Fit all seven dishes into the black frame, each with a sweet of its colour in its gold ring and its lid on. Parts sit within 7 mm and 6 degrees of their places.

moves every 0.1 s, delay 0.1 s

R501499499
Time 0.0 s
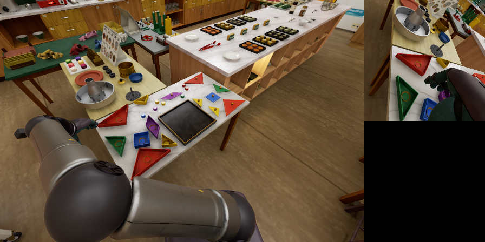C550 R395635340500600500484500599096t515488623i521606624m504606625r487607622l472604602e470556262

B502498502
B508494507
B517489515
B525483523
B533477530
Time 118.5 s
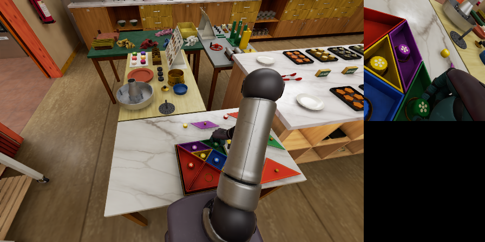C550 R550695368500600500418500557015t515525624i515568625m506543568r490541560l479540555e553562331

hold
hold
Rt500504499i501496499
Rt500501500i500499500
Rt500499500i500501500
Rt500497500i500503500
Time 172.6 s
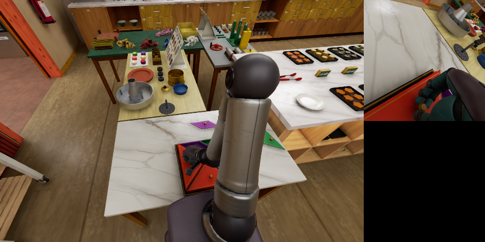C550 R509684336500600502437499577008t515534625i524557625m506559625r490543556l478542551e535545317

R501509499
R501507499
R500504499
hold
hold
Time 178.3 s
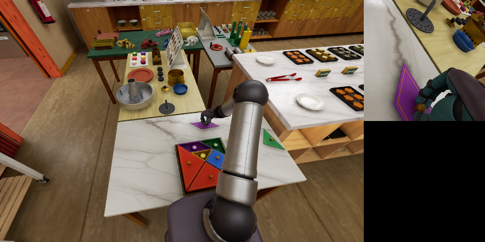C550 R540698413501600500437500578009t515534625i524559626m506559625r490540565l479539559e553577340

R500493499i499494498m500495498r500500497l501501497
R500484499r500500497
R500471499r500500497l500500498e494481491
R500461499r500500497l500500498
R499454498
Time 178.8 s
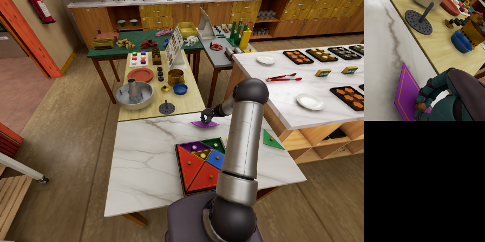C550 R540692413501600500437500578009t515535624i524559625m506559625r490540561l479539555e551571337

R497455493r500501497l500501498
R492462480
R486473464
R479485450r499501498l500501498e504469471
R476494442
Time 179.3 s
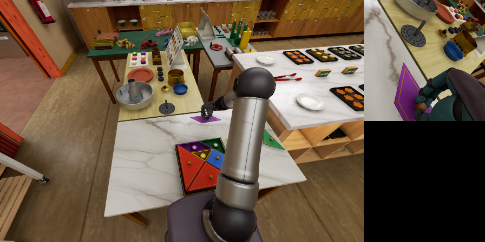C550 R536676405501600501437500578009t515535624i524559625m506559625r490541558l479540553e547557327

R474498438
R474499437r500501499l500501499
R474500437
R474501438
R476507443499500501500e505491485
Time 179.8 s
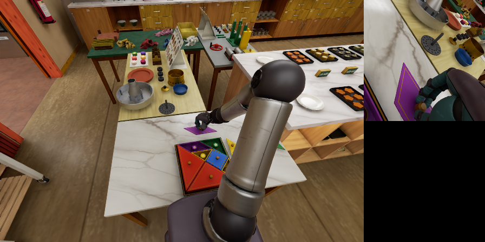C550 R525675379501600501437500578009t515535624i524559625m506559625r490542556l478542551e554547315

R479514450
R487519467500500500500
R493520483
R499515494
hold
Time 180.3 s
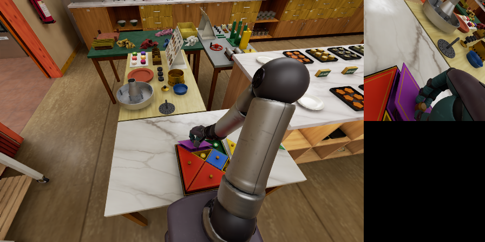C550 R518682363500600500437500578009t515535624i524559625m506559625r490542556l478542551e549548317

hold
hold
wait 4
R501499500
hold
hold
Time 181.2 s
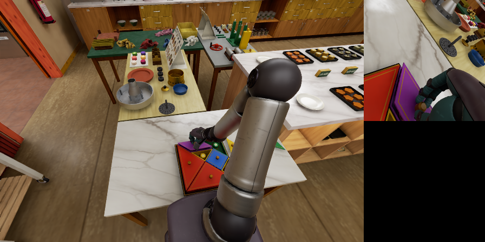C550 R519683363500600500437500578009t515535624i524559625m506559625r490542556l478542551e549548318

hold
R500502499501500501500
R501504498503500501500
R501507498503500501500t502510497i499493498m500494498r500501500
R501508498
R501509498501500501500
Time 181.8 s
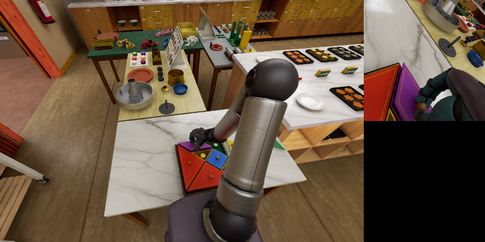C550 R519685363499600503437497578009t515535624i524559625m506559625r490543556l478542551e548550320

R500508499
R500505499
hold
hold
hold
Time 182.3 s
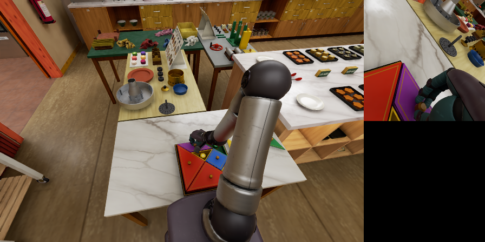C550 R519687363499600503438497578010t516534624i524559625m507559625r490543556l478542551e548551322

Rt501508498i498495498m500496498
Rt500503499i499498499m500499499
Rt500499500i500501500m500501500
Rt500497500i501503500m500503500
Rt500495500i500505500m500505500
Rt500492500i500508500m500508500r500498504l500498504
Rt500495500i499506500m500506500r500499503l500499503
Rm500503500r500498507l501498506
Rr500500504
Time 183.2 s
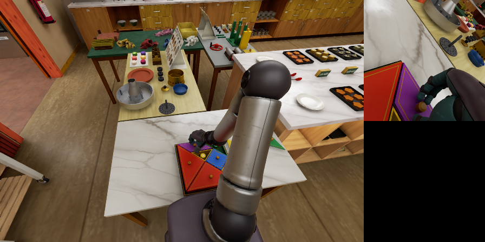C550 R519687363499600503438497578025t515527624i524567625m507567625r490542559l478541554e548551322

R501496500r500500504l500500503
R501493500r500500502l500500502
R501487499r500500502l500500502
R503483499
R514479501r500500502
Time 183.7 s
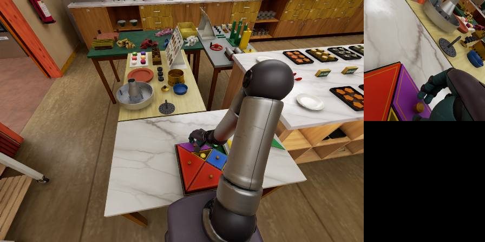C550 R519685363499600503438497578025t515527624i524567625m507567625r490541564l478540558e548549319

R529479504t500497500i500502500m500502500r500499501
R548485507r500499501l501499501
R560492508
R566498509499500500500
R567500508
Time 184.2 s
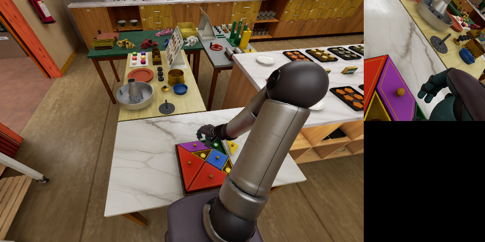C550 R535678366499600504438496578030t515524624i524569625m507569625r490540566l479539560e561547311

R568500508499500499500
R568500508
R568500508
R567500508
R567499508499500500500e519516507
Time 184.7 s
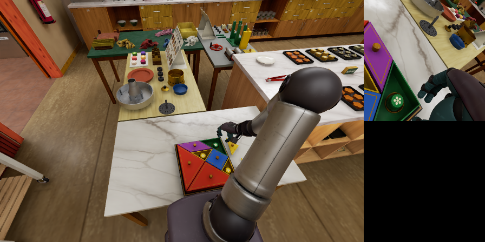C550 R565678370499600503438497578030t515524624i524569625m507569625r490540566l479539560e567551312

R567499509e521518507
R568499509499500499500e522520508
R567500509e523523509
R567500508e524525508
R566500508e525529508
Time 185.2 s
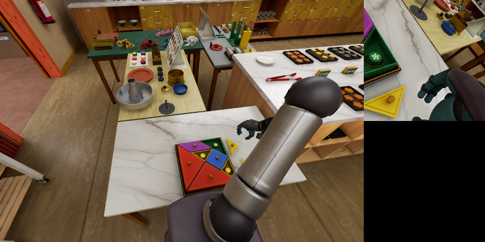C550 R594679374499600501438499578030t515524624i524569625m507569625r490540566l479539560e576560316

R567499508e526532507
R566499509499500500500e527536507
R566503509e529541507
R564510509e531548505
R559520508500500499500
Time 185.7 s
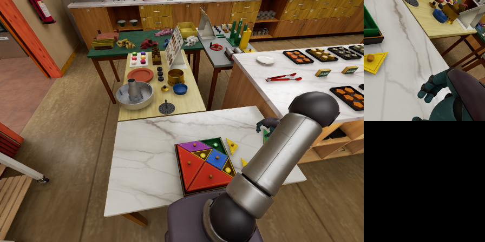C550 R623679379499600500437499578030t515524624i524569625m507569625r490540566l479539560e589577319

R551527506
R536526504
R522520502
R510511501
hold
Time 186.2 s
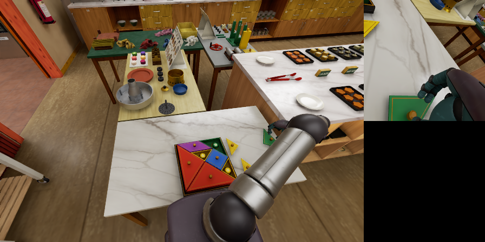C550 R641689381499600500437500578030t515524624i524569625m507569625r490540566l479539560e597596320

hold
hold
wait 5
R499503499
R499507499t500506500i500495500m500495500
R499514499
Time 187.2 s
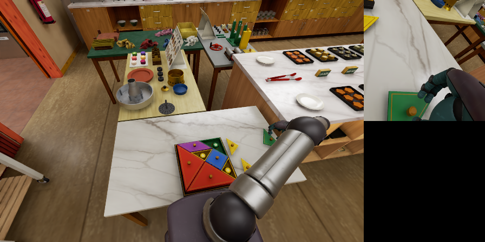C550 R641691381500600500437500578029t515524624i524568625m507569625r490540566l479539560e597597320

R499518499i500495500m500495500
R499518499t500505500i500495500m500495500
R499514499i500495500m500495500
R499508499t500504500i500495500m500495500
Rt500504500i500494500m500495500
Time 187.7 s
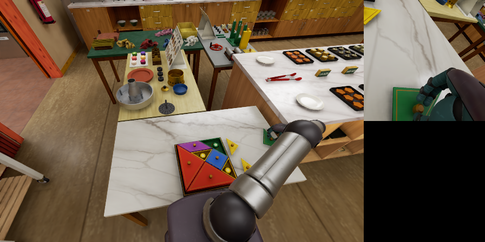C550 R641698381500600500437500578014t515532624i524561626m507561625r490540566l479539560e598602320

Rt500502500i500494500m500495500
Rt500502499i500499499m500499499
Rt500507497i499498498m500498498r500500499l500500499
R499499499t501512496i499497498m499497498r500500497l500500497
R499492499l501500497
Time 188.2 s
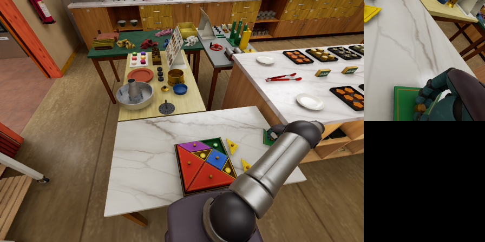C550 R641698381500600500437500578010t515533624i524558625m507559625r490540566l479539559e598602320

R499483499r500500497
R499471499t501509498i499495499m500495498r500500497l501501497
R499461499i499495498e496474496
R498455499500501500500e494468494
R495454498500504500500r500500497l500500498
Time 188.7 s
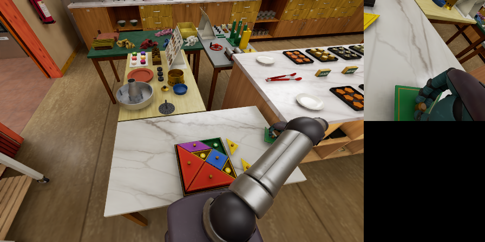C550 R641686381500600500438500578009t516534624i524558625m506559625r490540561l479540555e596593319

R486462497500513500500
R475472496500522500500
R465484494500529500500t500509497r500501498l500501498
R460493493500532500500
R458498492499533500500
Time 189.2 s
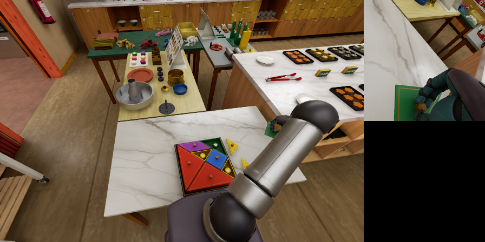C550 R633676380500600500461500592009t515534624i524558625m506559625r491541558l479540552e585570317

R457499491499533500500r499501499l500501499e468458489
R457499491500533500500
R458499491500533500500
R460499492500531500500r500501499
R462499493500529500500
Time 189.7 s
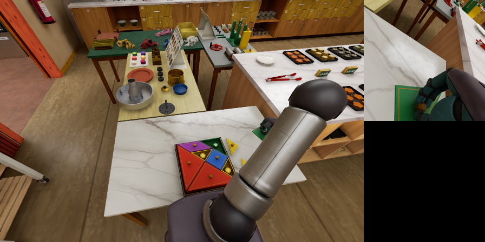C550 R615675377500600501510500600009t515534624i524558625m506559625r490542557l478541551e573554312

R465500493499527500500
R468501492498524500500e462488511
R470501492499522500500e445492524
R470500494500523500500e431496530
R468499494500526500500e425500528
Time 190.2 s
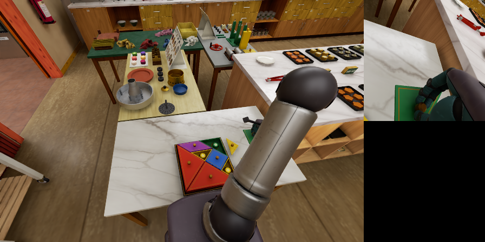C550 R600676375500600499546501589009t515534624i524558625m506559625r490542556l478541551e555549316

R466498494500528500500e419504524
R462498494500531499500e413509520
R460499493500532499500e409514514
R458499493500533500500e410519507
R458499493500533500500e415522500
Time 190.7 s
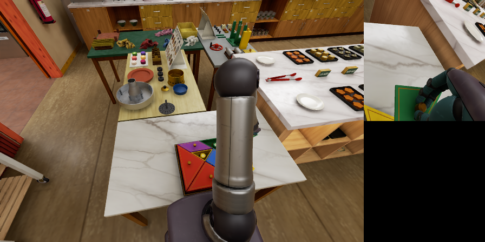C550 R585676372500600499580501561009t515534624i524558625m506559625r490542556l478541551e519553324

R457499494501534500500e423524493
R457499494500534499500e432524490
R458499494500533499500
R458499493500533500500
R459500493500533500500
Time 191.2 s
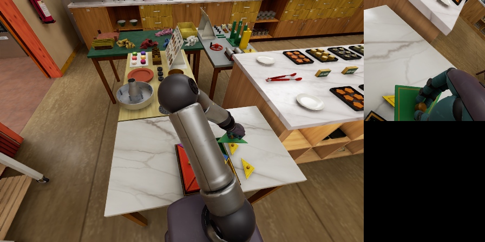C550 R567675369500600500599500514009t515534624i524558625m506559625r490542556l478541551e491562320

R460502493500532500500
R463509494499530500500
R469516495499526501500
R481520497499517501500
R492519498
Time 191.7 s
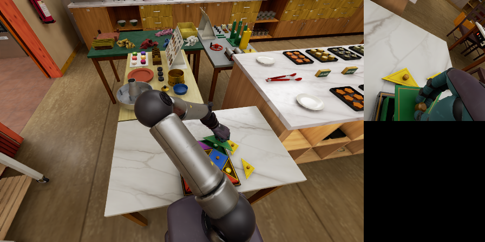C550 R551679367500600500595500470009t515534624i524558625m506559625r490542556l478541551e480572319

R499512498
hold
hold
hold
hold
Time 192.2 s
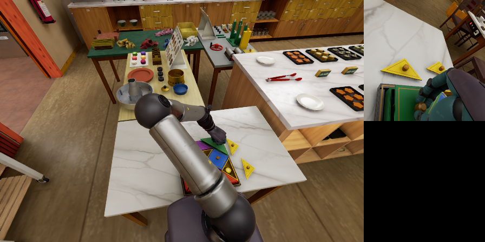C550 R549683366500600500594500466009t515534624i524558625m506559625r490542556l478541551e480574321

hold
R502500500
R503500500
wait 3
R500502500499500499500
R500505500498500498500
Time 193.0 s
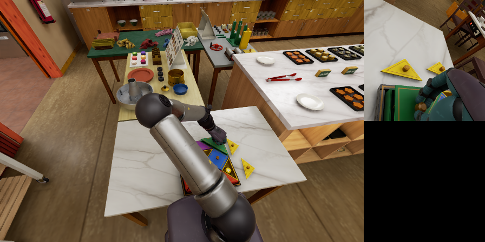C550 R550683366500600499594500466009t515534624i524558625m506559625r490542556l478541551e480574321

R500507500497499498500t502509498m500494497r500501500
R500509500
R501509500
R501508500
R501505499
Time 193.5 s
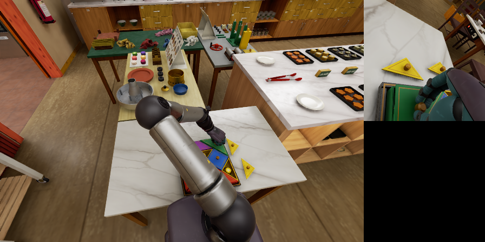C550 R550686367502600497594497467009t516534624i524558625m506558625r490543556l478541551e479578323

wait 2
R501501499t500507498i499496499m500496498
Rt500502500i500499500m500499500
Rt500499500i500501500m500501500
Rt500497500i500503500m500503500
Rt500495500i500505500m500505500
Rt500493500i500508500m500508500r500498503l500500503
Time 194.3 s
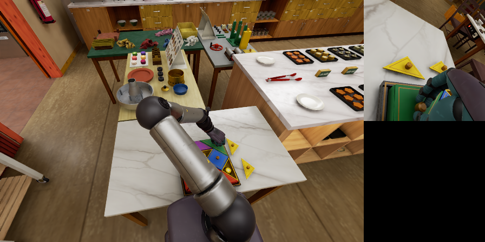C550 R549688367502600497594497467015t516531625i524561625m507561625r490543556l478541551e479578323

Rt499495500i500506500m500506500r500497504l500499503
Rm500503500r500498506l501498506
R501499499l500499504
R501496499r500500503l500500503
R501492499r500500502l500500502
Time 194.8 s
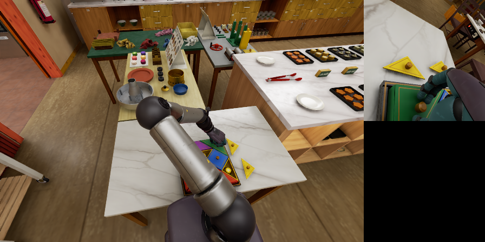C550 R549687367502600497594497467025t515526625i524567625m507567625r490540563l478540557e479578323

R501487499r500500502
R503483500r500500502
R511481501500495500500r500500502l500500501
R522481502501490501500t500498500i499502500m500503500
R535487503501484501500
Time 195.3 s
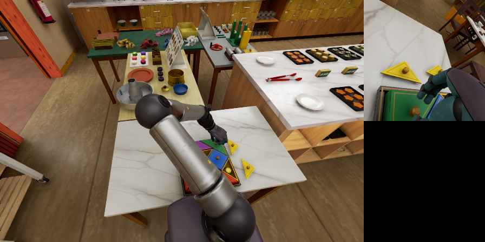C550 R553681367502600497596497472026t515526625i524567625m507567625r490540565l478540559e481573321

R544494504502481501500l501499501
R547505505502479501500i500501500
R546513505502479501500
R541521504501480501500
R535525503501481500500
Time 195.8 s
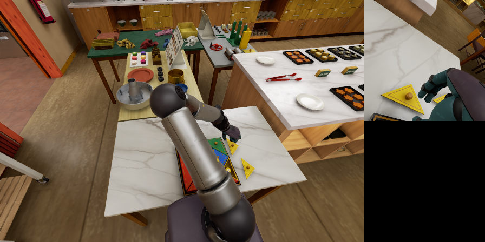C550 R571683369500600499600500501030t515524625i523569625m507570625r490540566l479539560e493570328

R525523501501485500500
R516518500501490500500
R508510500
hold
hold
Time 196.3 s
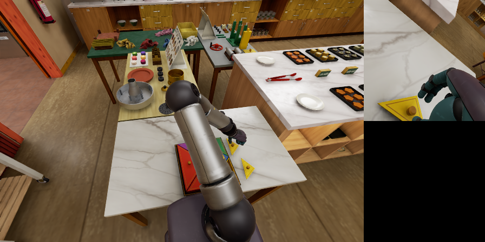C550 R578690370500600500599500516030t515524624i524569625m507570625r490540566l479539560e500573334

hold
R501504499
R501509499t500506500i500496500m500496500
R501515499
R501518500i500496500m500496500
R501518500t500505500i500496500m500496500
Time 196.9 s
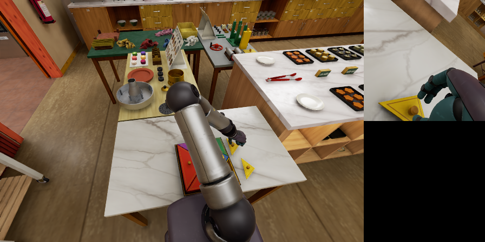C550 R578694370500600500599500515022t515529625i524566625m507567625r490540566l479539560e500576336

R501515500t500504500i500496500m500496500
R500509499501500501500t500504500i500496500m500496500
Rt500505500i500496500m500495500
Rt500505500i500496500m500495500
R501500499500500500500t500500499i500495500m500501500
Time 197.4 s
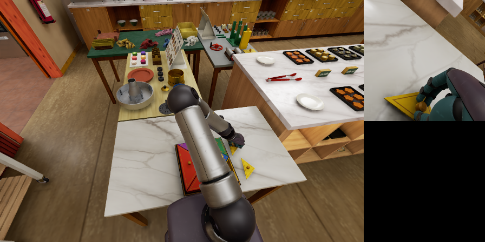C550 R578698370499600501599500515012t515534625i524561625m507561625r490540566l479539560e500579338

Rt500504498i500499499m500499499
R501499499t501509497i499498499m499497498r500500498l500501498
R500493499r500500497l500500497
R500484499t501508498
R500472499t500506498i500496499r500500497l501500497
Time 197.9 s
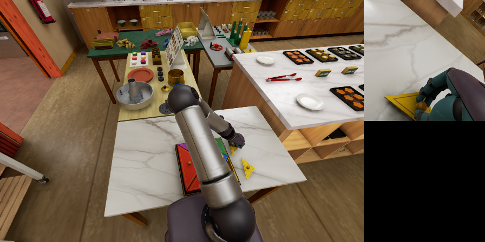C550 R578697370500600501599500515010t515536624i523561626m506561625r490540564l479539557e500578337

R501462499r500500497
R501456499500497500500l501501498
R500457497500494500500r500500497l500500498
R499466494500485500500
R498477491500476500500i499497499r500501498l500501498
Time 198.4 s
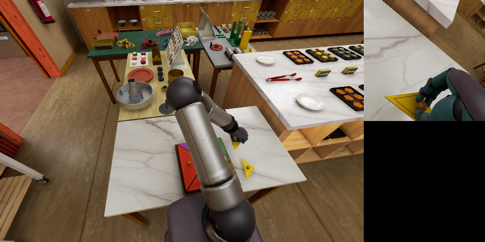C550 R578681370500600501598500520010t515536624i524560625m506561625r491540560l479540554e502563328

R497486489500470500500
R496491487500468500500
R495494486500467500500r499501499l500501499
R495497485500467500500
R495499484500467500500e540481488
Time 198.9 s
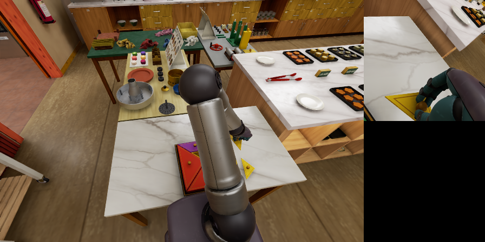C550 R576676365500600500579500561010t515536624i524560625m506561625r490541558l479541552e515550320

R495499484500467501500e540485489
R494499484500467501500e540487490
R494499484501467501500t500507498i499496498r500501499e539489491
R494500483501467501500t500508498m500495498e536492492
R494500483500467501500t500507499m500496499l500500499
